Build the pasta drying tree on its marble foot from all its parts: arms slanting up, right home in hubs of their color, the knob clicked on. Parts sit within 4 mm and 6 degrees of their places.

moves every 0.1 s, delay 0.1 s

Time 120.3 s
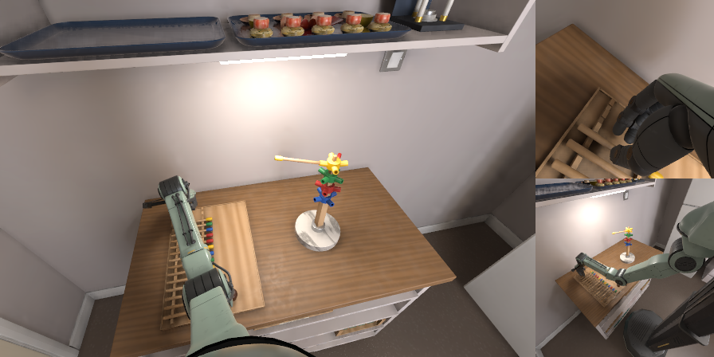C543 R417694397503599485480515597013t519540649i531572650m508572650r487548579e465644301 E489543

hold
hold
R501505500
R501509500
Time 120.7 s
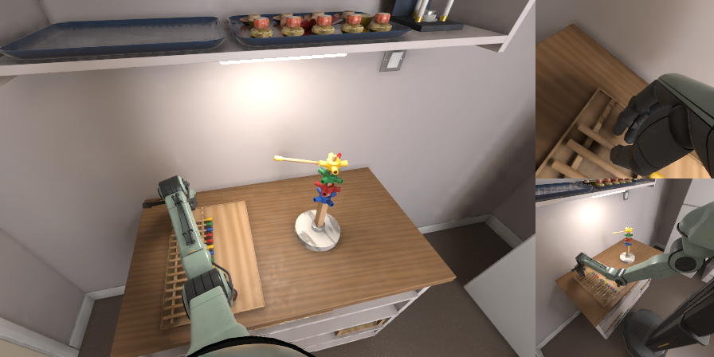C543 R417695397504599485480515597013t519540649i531572650m508572650r487548579e465644302 E489543

R501510500
R500509500
R500508500
R500506500
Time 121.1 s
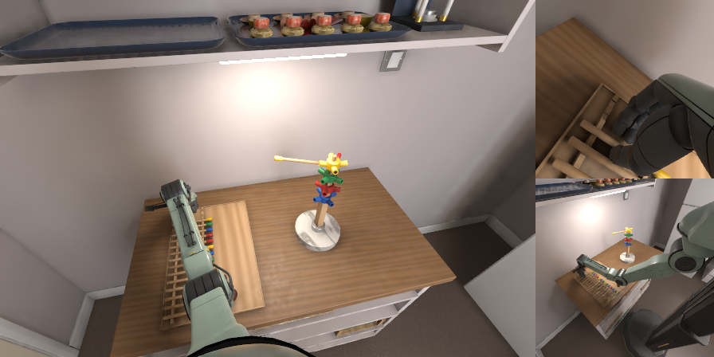C543 R417699397504599485480516597013t519540649i531572650m508572650r487548579e465644301 E489543

R500503500
hold
Rt500501500i500498500m500498500
Ri500495500m500495500
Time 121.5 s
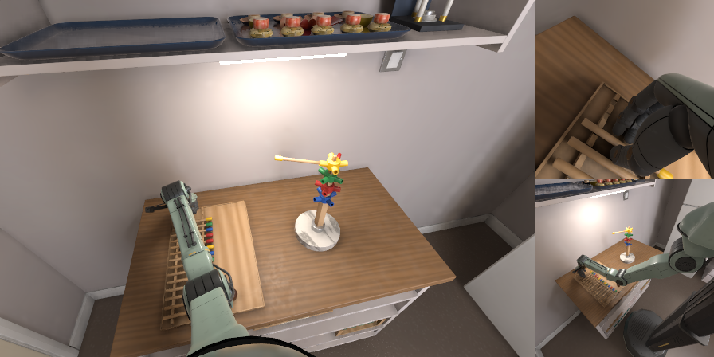C543 R417699397503599485480515597013t519539649i531572650m508572650r487548579e465644301 E489543

Ri500495500m500495500
Ri500494500m500495500
Ri500494500m500495500
Rt500504499i500499499m500499499
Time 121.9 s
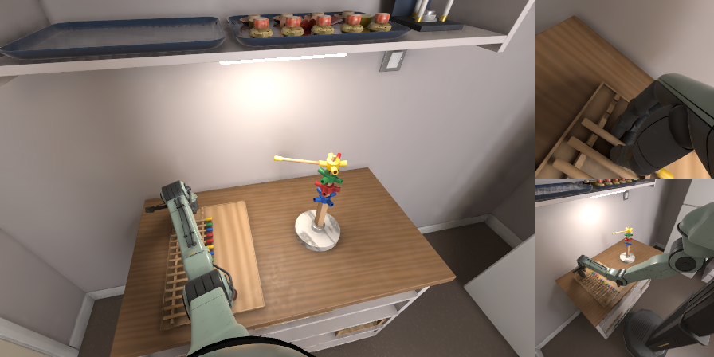C543 R417699397503599485480515597007t519540649i531566650m508566650r487548579e465644301 E489543

Rt501509497i499498498m500498498r500500499
Rt501514496i499497498m500497497r500500496
R500501500i499495498m500496498
Rm499495498r500500496
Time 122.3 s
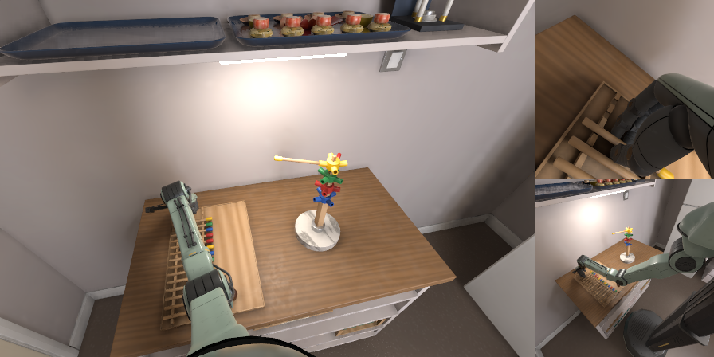C543 R417700397503599485480515597005t519541649i531566650m508566649r487548576e465644301 E489543

Rr500500497
Rr500500497
Rr500501497
hold
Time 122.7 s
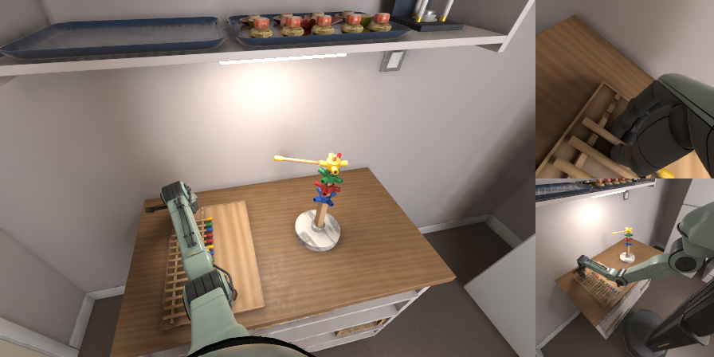C543 R417700397503599485480515597005t519541649i531566650m508566649r487549572e465644301 E489543

R500499500r500501497
R500496500
R500492500r500501497
R500488500
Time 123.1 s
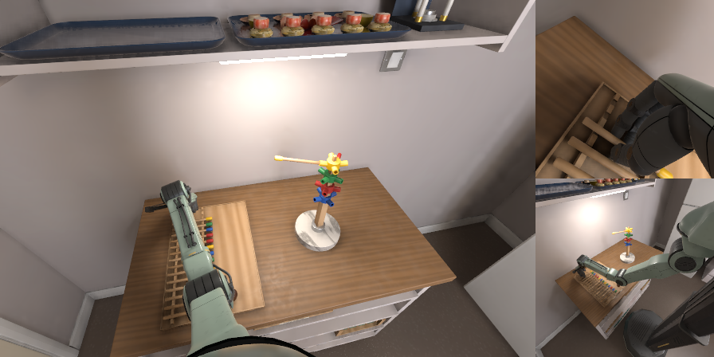C543 R417699397504599485480516597005t519541649i531566650m508566650r487550569e465644301 E489543

R501485501
R503484501499500499500r500501499
R510482503498498496500
R518480505497496492500
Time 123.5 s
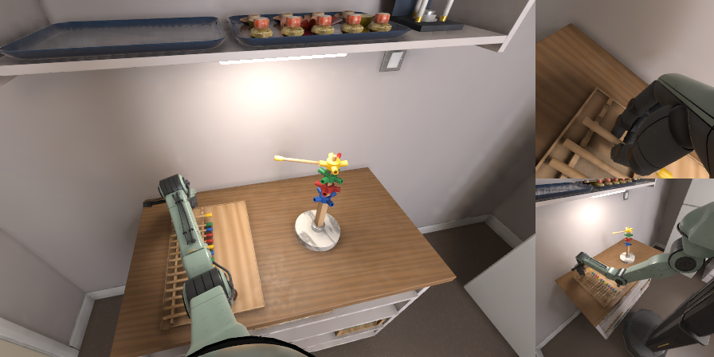C543 R419691398506599484479517596005t519541649i531566650m508566650r487551567e465643303 E489543

R530478508495494488500
R539476510493491485500
R547474511492490483500
R551473510491489481500
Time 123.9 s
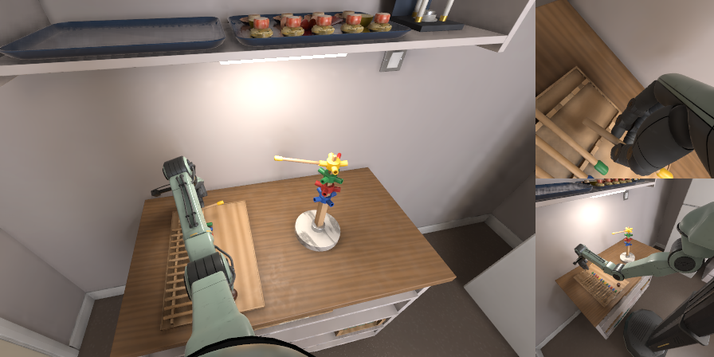C543 R434682401526594478473529592005t519542649i531566650m508566650r487551567e466638309 E489543

R552472510490489481500
R552471510490489481500
R552471510491489481500
R552472509490489482500
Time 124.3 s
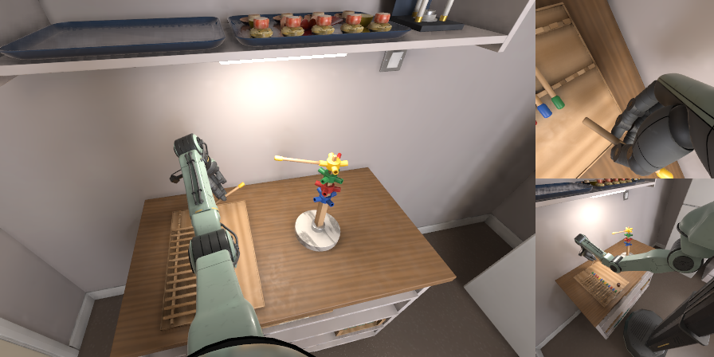C543 R458668405555579472469549581005t519542649i531566650m508566650r487551567e468627319 E489543

R552472509489489482500
R553471509489489482500
R553471507489489483500
R553471507489490483500
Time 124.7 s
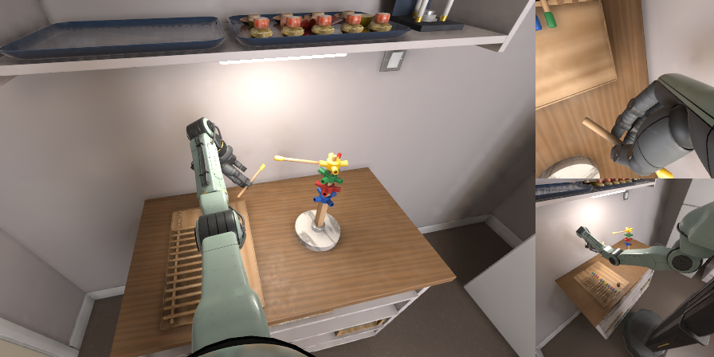C543 R486653409580554473473571565005t519542649i531566650m508566650r487551567e473616327 E489543

R552471507488490483500
R552470507487490483500
R553470508487490483500
R553470508487490484500
